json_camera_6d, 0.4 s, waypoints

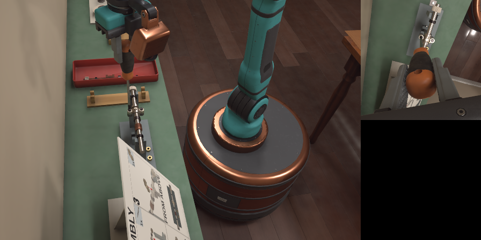R -124 -152 787, -8 66 75, 75 -46 48, 31. Camera 1684, 8 -65 -75
{"arm": {"position": [-0.124, -0.152, 0.787], "rotation": [-0.660, -0.598, 0.454, 0.747, -0.461, 0.479], "gripper": 0.031}}

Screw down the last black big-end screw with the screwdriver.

{"arm": {"position": [-0.124, -0.149, 0.790], "rotation": [-0.660, -0.598, 0.454, 0.747, -0.461, 0.479], "gripper": 0.000}}
